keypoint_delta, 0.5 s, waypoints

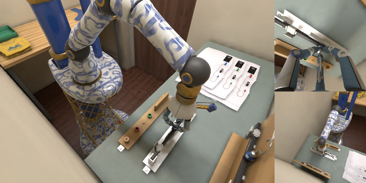R 138 503 284, -1 100 -1, -61 -2 -79, 18, tips 0 -16 146, 14 9 146, -15 9 146. Base. Camera 613, -1 75 66, 100 2 0

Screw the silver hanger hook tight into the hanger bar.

R498497500459501510544501494t500499501i501500500m500500501 B500500500
